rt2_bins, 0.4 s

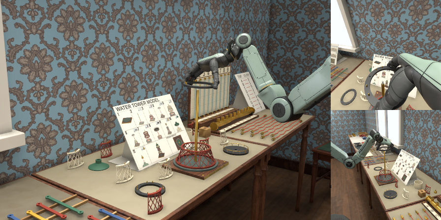R 714 -19 1129, 2 58 -82, 100 1 3, 115, tips 19 -19 144, 27 133 145, 5 131 148, -16 124 146. Base. Camera -58 1251 1348, 59 -78 -22, -80 -60 1

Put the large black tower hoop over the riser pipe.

0 128 128 70 128 128 128 0 128 128 128 128 128 128 128 128 128 128 128 128 128 128 128
